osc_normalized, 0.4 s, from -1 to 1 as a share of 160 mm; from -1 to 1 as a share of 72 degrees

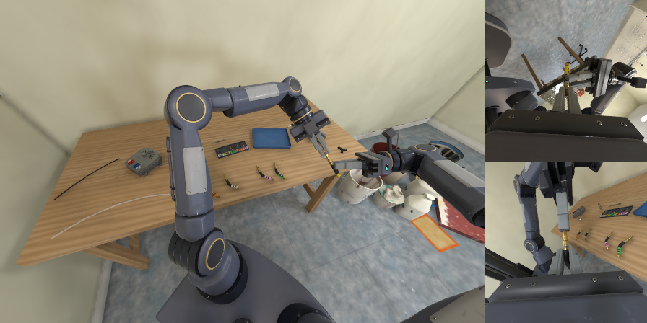R 489 -22 250, -48 85 -22, 78 30 -56, 12. L 491 34 281, -14 -78 -61, 57 -57 59, 5. Camera 38 44 655, 54 37 -76, 56 -83 0

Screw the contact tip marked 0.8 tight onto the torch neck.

[0.000, 0.000, 0.000, 0.000, 0.000, 0.000, 1.00, -0.001, 0.002, 0.000, -0.091, -0.518, -0.399, 1.00]
